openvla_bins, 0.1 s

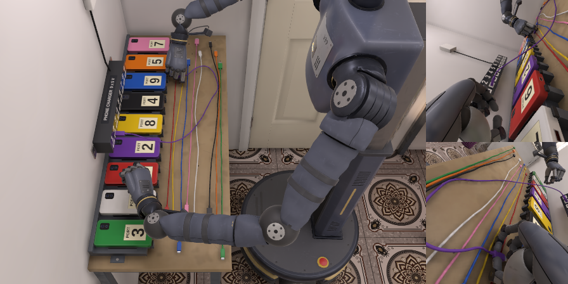R -133 -239 1572, -21 57 79, 3 82 -58, 0, tips 17 36 105, 23 56 107, 7 45 63, -10 42 57, -22 41 52. L -247 110 1225, -63 1 78, -5 100 -5, 1, tips 17 -35 106, 18 -58 108, 6 -43 74, -10 -40 66, -21 -39 59. Base. Camera 1144, 0 -58 -82

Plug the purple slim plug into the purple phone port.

129 126 125 128 128 128 0 128 127 129 128 130 129 128 128 128 128 128 128 128 128 128 128 128 128 128 128 128 1 128 128 128 128 128 128 128 128 128 128 128 128 128 128 128 128 128 128
